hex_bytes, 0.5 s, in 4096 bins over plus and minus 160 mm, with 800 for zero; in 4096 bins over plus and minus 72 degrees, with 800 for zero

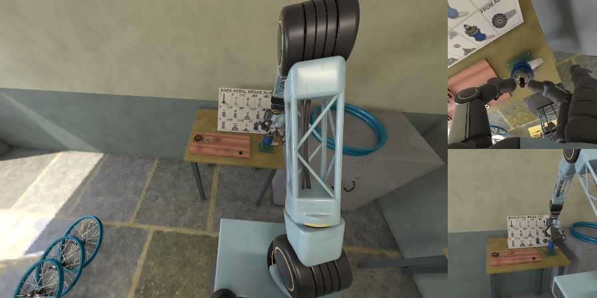R 279 726 680, 6 99 9, 81 0 -59, 21, tips 0 -23 158, 30 100 174, 0 20 160, -30 100 173. Camera 866, 0 79 61, 100 0 0

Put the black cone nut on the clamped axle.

5CD6526B88127C56F1DE780080080080090274E8008008008008FB755
